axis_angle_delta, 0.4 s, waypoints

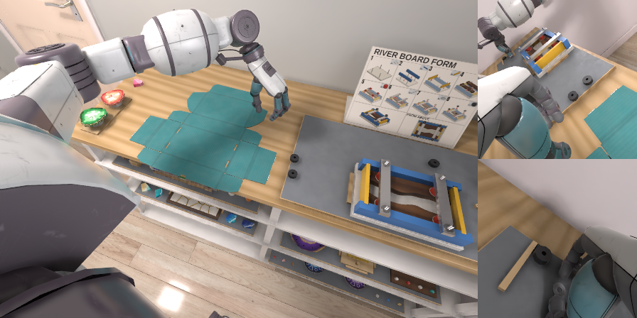R 858 -457 15, 1 0 -100, 26 -97 0, 18, tips 24 32 133, 25 85 135, 9 54 93. L 641 280 145, 0 0 -100, 0 100 0, 34, tips 21 -31 154, 30 -85 155, 5 -85 155. Base. Camera 108 40 675, 49 32 -81, 55 -84 0

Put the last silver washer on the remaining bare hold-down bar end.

right position: 0.0 0.0 -0.1; rotation: 0.43 0.90 -0.10 0.1; gripper: 1.2; thumb: 0.0 0.4 0.0; index: 0.1 -0.5 0.0; middle: 0.0 0.0 -0.1
left position: 0.0 0.0 0.0; gripper: 3.4; thumb: -0.1 0.1 0.0; index: 0.0 -0.1 0.0; middle: 0.0 0.0 0.0
base: 0.0 0.0 0.0
